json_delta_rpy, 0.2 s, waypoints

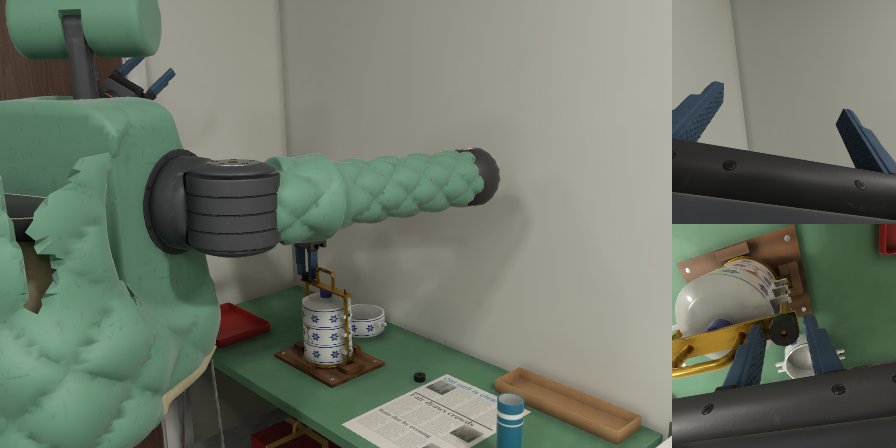R 751 32 218, -1 0 -100, 43 90 0, 38. L 655 376 732, 71 -36 60, -20 -93 -32, 110. Camera -752 -838 819, 85 45 -27, 45 -89 -3

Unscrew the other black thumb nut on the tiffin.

{"right": {"position": {"x": -0.2, "y": 0.1, "z": -0.6}, "rotation": {"roll": 0.0, "pitch": -0.3, "yaw": -49.2}}, "left": {"position": {"x": 0.4, "y": -0.1, "z": 0.1}, "rotation": {"roll": 0.0, "pitch": 0.0, "yaw": -0.1}}}
